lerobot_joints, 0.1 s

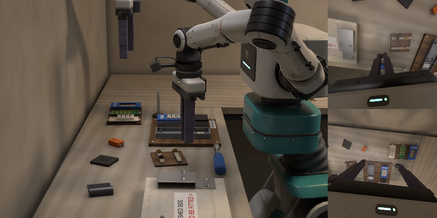R joints 131 23 -110 69 -55 102 -130, 500 -160 267, 0 0 -100, -13 -99 0, 128. L joints 139 47 -126 127 -62 74 79, 340 196 99, 0 -1 -100, 22 -97 1, 12. Torso joints 302. Base. Camera 471 1493 560, -5 -96 -28, -100 5 0
{"right_j1.pos": 131.0, "right_j2.pos": 23.4, "right_j3.pos": -109.7, "right_j4.pos": 69.2, "right_j5.pos": -54.7, "right_j6.pos": 101.7, "right_j7.pos": -129.8, "right_grip.pos": 100, "left_j1.pos": 139.3, "left_j2.pos": 47.3, "left_j3.pos": -126.3, "left_j4.pos": 127.4, "left_j5.pos": -62.2, "left_j6.pos": 74.1, "left_j7.pos": 78.8, "left_grip.pos": 9, "t1.pos": 302.2, "forward.pos": 0.0, "left.pos": 0.0, "turn_left.pos": 0.0}

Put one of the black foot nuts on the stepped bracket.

{"right_j1.pos": 131.0, "right_j2.pos": 23.3, "right_j3.pos": -109.7, "right_j4.pos": 69.2, "right_j5.pos": -54.7, "right_j6.pos": 101.7, "right_j7.pos": -129.7, "right_grip.pos": 100, "left_j1.pos": 138.1, "left_j2.pos": 56.4, "left_j3.pos": -124.6, "left_j4.pos": 129.9, "left_j5.pos": -66.1, "left_j6.pos": 80.5, "left_j7.pos": 98.0, "left_grip.pos": 0, "t1.pos": 302.6, "forward.pos": -0.1, "left.pos": 0.0, "turn_left.pos": 0.0}
